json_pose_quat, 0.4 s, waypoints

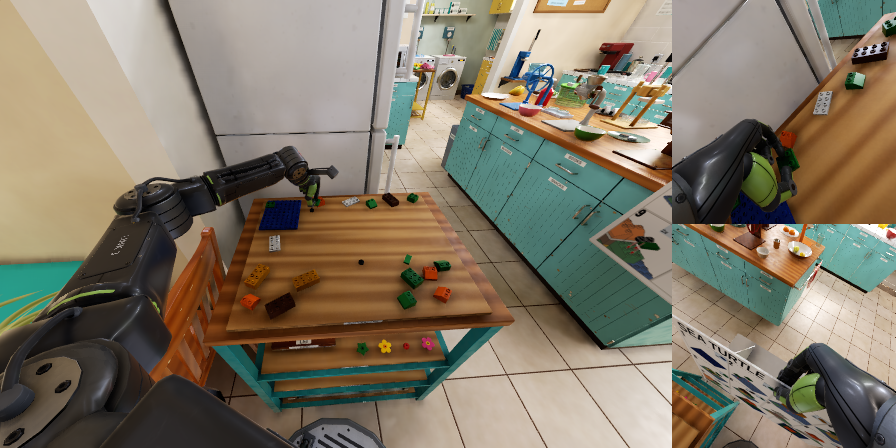R 479 -501 1288, 7 41 -91, 54 -78 -32, 0, tips 16 40 124, 21 53 125, 5 53 125, -12 52 121, -27 50 109. L 640 349 910, 1 -1 -100, -98 -22 -1, 8, tips 18 -30 107, 18 -62 108, 6 -44 68, -10 -42 60, -22 -40 54. Base. Head 24 41. Camera 100 32 1359, 69 30 -66, 40 -92 0
{"right": {"position": [0.479, -0.501, 1.288], "rotation": [0.194, -0.940, -0.266, -0.090], "gripper": 0.000, "thumb": [0.016, 0.040, 0.124], "index": [0.021, 0.053, 0.125], "middle": [0.005, 0.053, 0.125], "ring": [-0.012, 0.052, 0.121], "little": [-0.027, 0.050, 0.109]}, "left": {"position": [0.640, 0.349, 0.910], "rotation": [0.002, -0.781, 0.625, -0.008], "gripper": 0.008, "thumb": [0.018, -0.030, 0.107], "index": [0.018, -0.062, 0.108], "middle": [0.006, -0.044, 0.068], "ring": [-0.010, -0.042, 0.060], "little": [-0.022, -0.040, 0.054]}, "base": [0.000, 0.000, 0.000], "head": [0.410, 0.721]}

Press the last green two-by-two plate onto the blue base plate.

{"right": {"position": [0.478, -0.501, 1.289], "thumb": [0.019, 0.059, 0.116], "index": [0.020, 0.039, 0.119], "middle": [0.004, 0.049, 0.123], "ring": [-0.012, 0.050, 0.121]}, "left": {"position": [0.654, 0.429, 0.894], "rotation": [0.004, -0.837, 0.546, -0.009], "gripper": 0.005, "thumb": [0.018, -0.033, 0.105], "index": [0.019, -0.058, 0.106], "ring": [-0.010, -0.042, 0.059]}}
